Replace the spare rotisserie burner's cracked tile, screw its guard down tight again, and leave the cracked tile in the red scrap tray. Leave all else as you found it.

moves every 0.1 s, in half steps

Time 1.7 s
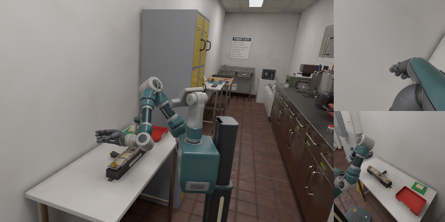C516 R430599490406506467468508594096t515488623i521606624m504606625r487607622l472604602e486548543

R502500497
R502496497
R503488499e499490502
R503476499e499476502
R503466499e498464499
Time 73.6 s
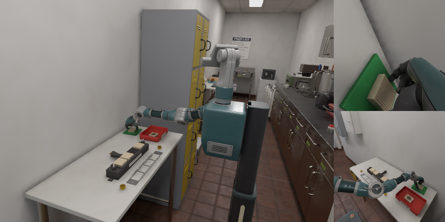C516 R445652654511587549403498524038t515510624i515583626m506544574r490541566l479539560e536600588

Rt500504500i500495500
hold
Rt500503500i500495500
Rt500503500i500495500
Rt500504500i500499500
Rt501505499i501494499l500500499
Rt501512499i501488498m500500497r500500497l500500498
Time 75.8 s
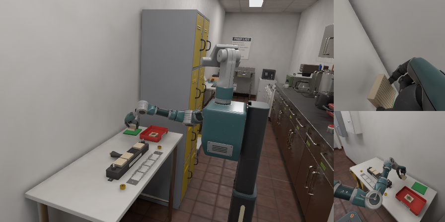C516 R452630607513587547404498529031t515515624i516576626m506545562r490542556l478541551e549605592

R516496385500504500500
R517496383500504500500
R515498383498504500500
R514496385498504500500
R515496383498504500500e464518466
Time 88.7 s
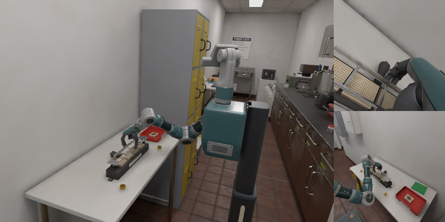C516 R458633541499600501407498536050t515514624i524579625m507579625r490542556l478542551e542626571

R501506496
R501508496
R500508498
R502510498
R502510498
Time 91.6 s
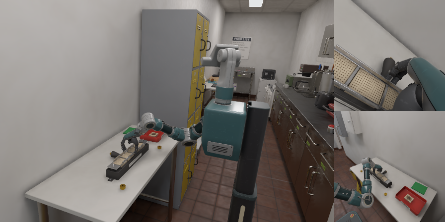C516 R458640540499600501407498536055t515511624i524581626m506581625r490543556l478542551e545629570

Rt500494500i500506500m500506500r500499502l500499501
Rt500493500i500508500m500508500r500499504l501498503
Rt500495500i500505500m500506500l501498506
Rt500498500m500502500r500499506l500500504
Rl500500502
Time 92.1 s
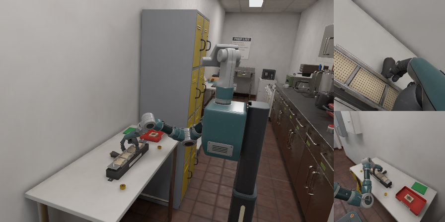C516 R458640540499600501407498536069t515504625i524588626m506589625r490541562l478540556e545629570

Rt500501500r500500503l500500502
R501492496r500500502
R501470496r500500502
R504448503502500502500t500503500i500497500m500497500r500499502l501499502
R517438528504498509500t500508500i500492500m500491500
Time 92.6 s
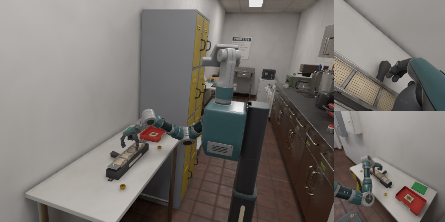C516 R458633541497600502407497535065t515507625i524586626m506587626r490540565l479539559e543627570

R532442555508496520500t500511500i500489500m500488500
R547460574511492527500t500511500i500490500m500489500
R553480584513492529500t500504500i500498500m500498500
R559498585510492522500t501513498i499494499m500494498r500500498l500501498
R565510582506492511500t500502500i500498500m500499500r500500501l500501500
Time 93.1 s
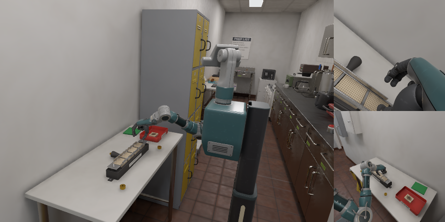C516 R471626562476597510408474528038t515522624i523575625m506574625r490540565l479539558e567623585

R569522575502492500500t500506499i500495499m500495499r500501500
R572532567498494491500t500496501i500501501m500501501r500500501l500500501
R574542561493494482500i500501500
R574548557492494476500
R573548553491496474500t500499500
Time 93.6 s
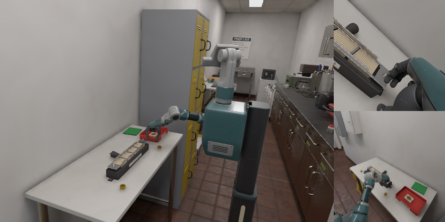C516 R490636580488599505404487523040t515520625i523574625m506574625r490540566l478540559e596608595

R568546548490496476500
R552534535494496480500
R534522523496498487500
R517510509497500493500
hold
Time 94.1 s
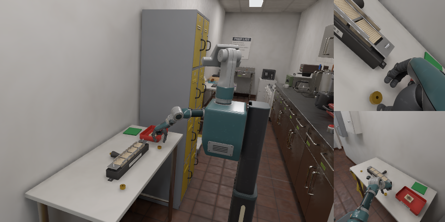C516 R500643586500600499402500522040t515520624i524574625m506574625r490540566l478540559e605594598

hold
R500502498
R500518498
R502534498502500500500
R502540498
R503536496
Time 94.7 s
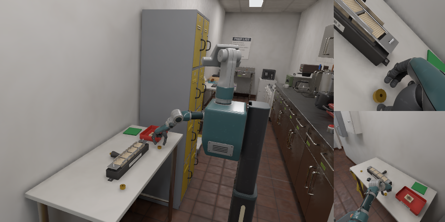C516 R500649587500600500402500522040t515520624i524574625m506574625r490540566l478540559e606597597

R501530496
R500524498
R501514496
R501504496
hold
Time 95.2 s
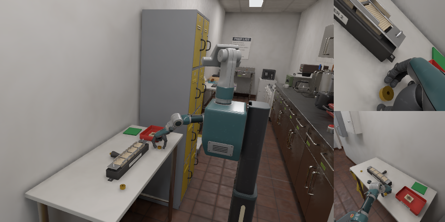C516 R500654587500600500402500522040t515520624i524574625m506574625r490540566l478540559e606601595

hold
hold
hold
R500498500
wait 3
Rt500505500i500495500m500495500
hold
Rt500505500m500495500
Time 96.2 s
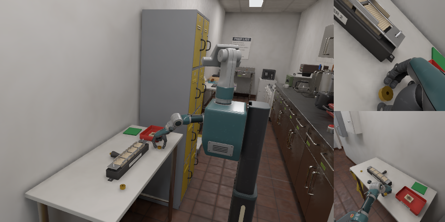C516 R500654587500600500402500522033t515523624i524571625m506571626r490540566l478540559e606601596

Rt500504500i500495500m500494500
Rt500504500m500495500
Rt499504500i500495500m500494500
Rt499505500i500495500m500494500
R501498496t499500500i500498500m500499500
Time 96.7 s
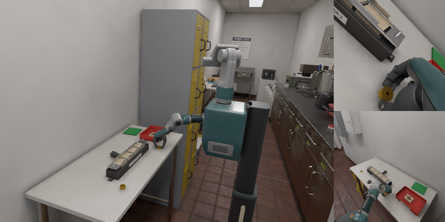C516 R500654587500600500402500522023t515527625i524565626m507564626r490540566l478540559e606601596

Rt501509498i500497499m500496498r500500499
Rt502517495i499494498m499493496r500500497l501500498
Rt503523492i499491497m499490495
Rr500500497l501500497
R500486498t501521493i498489497m500489496r500500497
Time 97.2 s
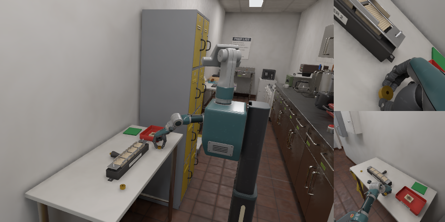C516 R500654587500600500402500522019t516530624i524565625m506564625r490540563l479540557e606601596

R500466498l500500498
R498442498r500500497l500500498
R498422498
R487412495r500501497l500501498
R469416490500498498500
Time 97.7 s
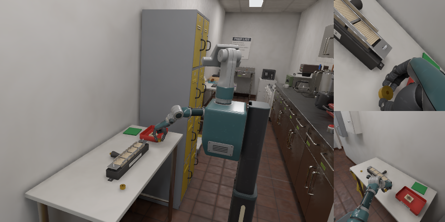C516 R499639587500600500402500522019t516530624i524565626m506564626r490540559l479540554e604593599

R446436485500496498500r500501498l500501498
R425462479500494500500
R415484475500492500500
R415494475500494500500r499501499l500501498
R429498478500494500500
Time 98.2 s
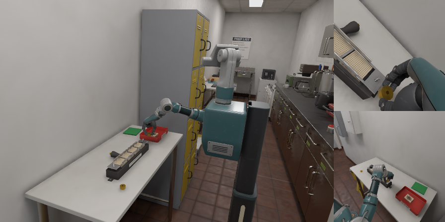C516 R481629582501600500401501516019t516530624i524565626m506564626r490541557l478541552e581606597

R449500482
R471500490t500520493r500502499
hold
R500498498
hold
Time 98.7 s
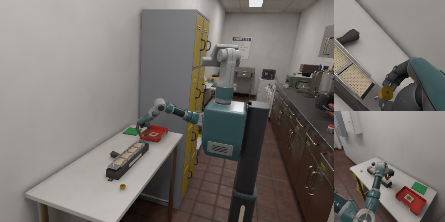C516 R473630580501600500401501515019t515530624i524565625m506564626r490543556l478542550e572609595

R501498496
R501500496502500502500
R500506498
R502508498500500502500
R502510498500500502500
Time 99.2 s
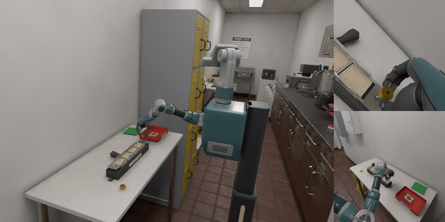C516 R473631580499600500401499515019t515530624i524565625m506564626r490543556l478542550e573610595

R500508498499500504500
R500510498
R502508498
R502508498502500502500
R500508498
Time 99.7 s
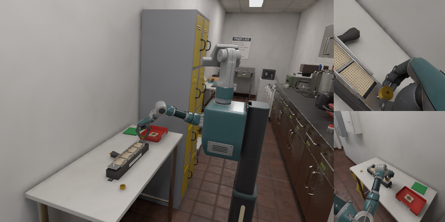C516 R473634581497600500401497515019t515530624i524565625m506564626r490543556l478542550e575611595

R500510498
R501510496
R501512496
R500510498
R500508498
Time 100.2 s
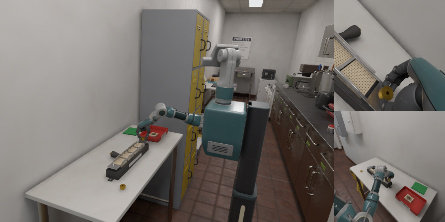C516 R473636581497600500401497515020t515529624i524564625m506563626r490543556l478542550e576612594

R501506496
R501502496
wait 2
Rt501511497i499495498m500495498
Rt501500500i500499500m500499500
Rt500499500i500501500m500501500
Rt500499500i500502500m500502500
Rt500499500i500503500m500503500
Rt500498500i500503500m500503500
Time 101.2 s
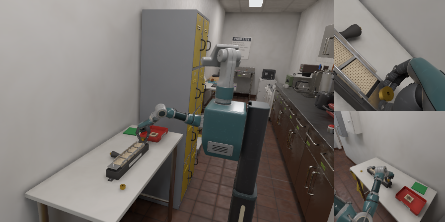C516 R473637581497600500401497515025t515526624i523566625m506565626r490543556l478542550e576612594

Rt500492500i500508500m500509500r500498504l500499503
Rr500499503
Rt500495500r500498507l501498506
Rr500499504l501499503
Rr500500504l501498503
